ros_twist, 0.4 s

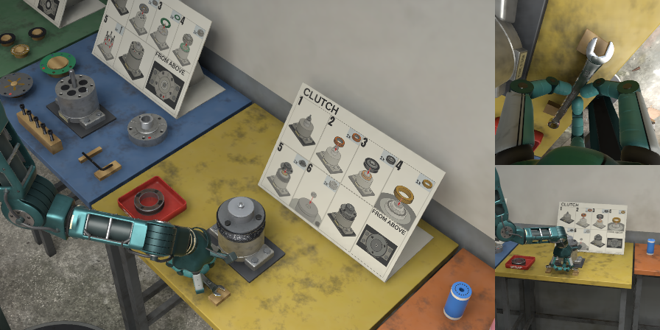R 455 -47 840, 6 4 -100, -82 -57 -7, 14, tips 0 -19 136, 12 7 133, -12 7 133. Camera 442 -976 2177, 10 69 -72, 99 -14 0

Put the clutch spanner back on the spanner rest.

twist: {linear: {x: 0.000, y: 0.000, z: -0.008}, angular: {x: 0.00, y: 0.00, z: 0.00}}
gripper: {position: 0.000}
thumb: {thumb_x: 0.000, thumb_y: 0.000, thumb_z: 0.000}
index: {index_x: 0.000, index_y: 0.000, index_z: 0.000}
middle: {middle_x: 0.000, middle_y: 0.000, middle_z: 0.000}
